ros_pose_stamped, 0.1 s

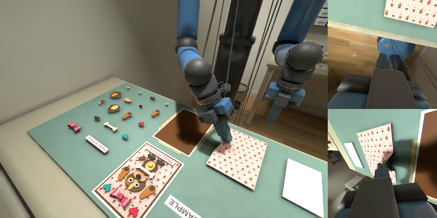R 461 92 54, 9 56 -82, -12 -81 -57, 1. L 283 217 55, 0 0 -100, -15 -99 0, 0. Base. Camera 866 81 423, -72 -37 -59, -47 89 1
right_pose: {position: {x: 0.4609, y: 0.0919, z: 0.0545}, orientation: {x: -0.952, y: 0.072, z: -0.022, w: 0.297}}
right_gripper: {position: 0.0009}
left_pose: {position: {x: 0.2834, y: 0.2165, z: 0.0546}, orientation: {x: 0.997, y: -0.073, z: 0.001, w: 0.001}}
left_gripper: {position: 0.0000}
base: {forward: 0.0000, left: 0.0000, turn_left: 0.000}

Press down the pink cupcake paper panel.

right_pose: {position: {x: 0.4609, y: 0.0919, z: 0.0566}, orientation: {x: -0.952, y: 0.073, z: -0.022, w: 0.298}}
right_gripper: {position: 0.0000}
left_pose: {position: {x: 0.2833, y: 0.2167, z: 0.0546}, orientation: {x: 0.997, y: -0.073, z: 0.001, w: 0.001}}
base: {forward: 0.0000, left: -0.0001, turn_left: 0.000}
